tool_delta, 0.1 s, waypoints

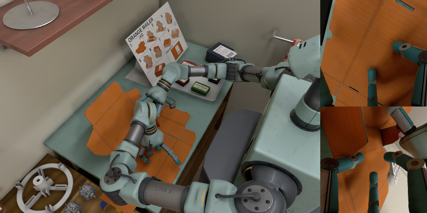R -80 824 632, -55 49 -68, -8 -84 -54, 43, tips 0 -29 146, 26 15 147, -26 15 147. L -18 913 501, 18 97 -19, -88 6 -48, 107, tips 0 46 146, 88 -51 135, -29 -21 143. Base. Camera 933, 0 76 64, 100 1 0

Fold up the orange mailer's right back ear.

R460498499500503508503t500495501i500500500m500500500 L501501513502502500508t500501501i500500500m488497503 B500500500
